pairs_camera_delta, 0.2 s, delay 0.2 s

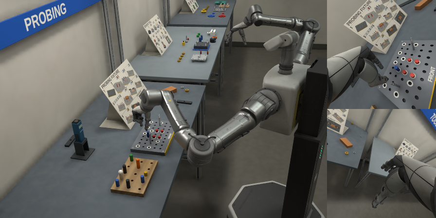R 483 -438 2187, 5 87 48, -81 -24 53, 104, tips 9 -10 133, 25 112 135, 7 113 135, -11 113 131. L -100 84 1679, 5 87 48, 63 35 -69, 15, tips 15 -29 134, 17 -72 136, 7 -48 79, -11 -44 71. Base. Camera 1000, -5 -87 -48

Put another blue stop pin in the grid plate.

R: position x=+0 y=+0 z=-1 rotation rx=+0.1 ry=+0.0 rz=+0.0 | L: position x=-32 y=+40 z=-90 rotation rx=-0.1 ry=+0.1 rz=-0.2 grip=-1 thumb thumb_x=+1 thumb_y=+0 thumb_z=+0 index index_x=+0 index_y=+0 index_z=+0 middle middle_x=+0 middle_y=+1 middle_z=+1 ring ring_x=+0 ring_y=+0 ring_z=-1 | base forward=+0 left=+0 turn_left=+0.0
